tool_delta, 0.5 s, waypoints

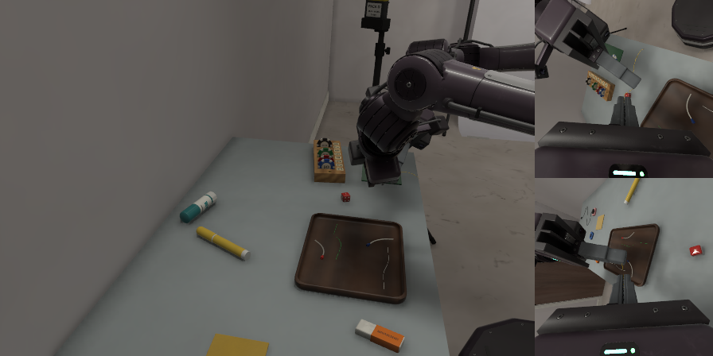R 233 356 745, -39 60 -70, -16 70 69, 1. L 191 345 740, 11 68 73, 13 72 -68, 1. Camera 462, 0 44 90, 100 0 0

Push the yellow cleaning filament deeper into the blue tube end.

R503500498503483496504 L496499500495507525504
